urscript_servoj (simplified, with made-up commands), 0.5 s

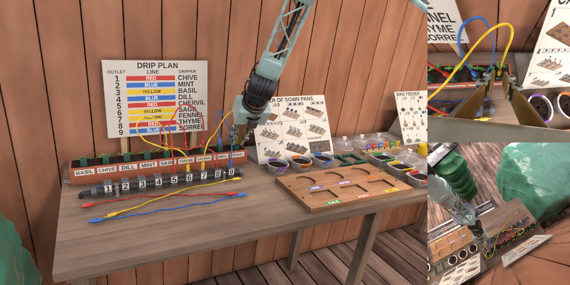R joints 72 51 108 -129 20 154, 224 -907 127, -9 -59 -81, -99 17 -1, 24. Torso joints 266. Base. Camera 774 165 602, -35 -85 -38, -93 36 6
servoj([1.2634, 0.8984, 1.8835, -2.2507, 0.3460, 2.6835])
rq_move(221)
set_torso([0.266])
set_base([0.000, 0.000, 0.0000])

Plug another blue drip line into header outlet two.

servoj([1.2119, 0.7937, 1.9955, -2.1170, 0.3852, 2.6385])
